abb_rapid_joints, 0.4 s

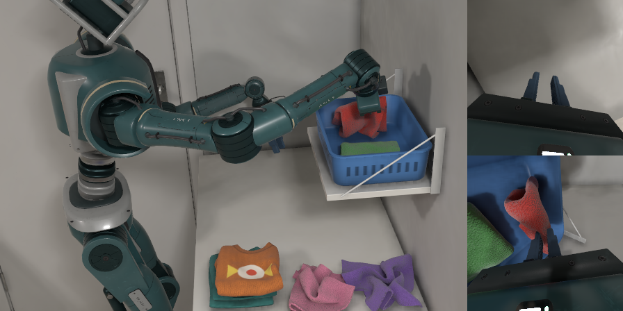R joints 98 54 -82 67 119 -70 -148, 619 -296 1200, 41 58 -70, 17 71 69, 10. L joints 28 14 -15 85 32 -91 -33, 543 179 868, 24 -27 -93, -75 -66 0, 24. Torso joints 466. Base. Camera -25 -1564 1845, 20 85 -48, 96 -27 -8
T_ROB_R: MoveAbsJ [97.9,53.6,-82.5,67.2,119.0,-70.1,-148.5], vmax, fine, tool0;
T_ROB_R: g_MoveTo 10.4;
T_ROB_L: MoveAbsJ [28.3,14.2,-15.4,84.6,32.4,-90.9,-32.5], vmax, fine, tool0;
T_ROB_L: g_MoveTo 24.2;
Set_torso [465.8];
Set_base [0.0,0.0,0.0];

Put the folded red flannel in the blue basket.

T_ROB_R: MoveAbsJ [99.1,54.2,-85.9,65.0,117.6,-73.5,-152.0], vmax, fine, tool0;
T_ROB_R: g_MoveTo 6.2;
T_ROB_L: MoveAbsJ [28.4,14.2,-15.3,84.9,32.4,-91.2,-32.4], vmax, fine, tool0;
Set_torso [463.6];
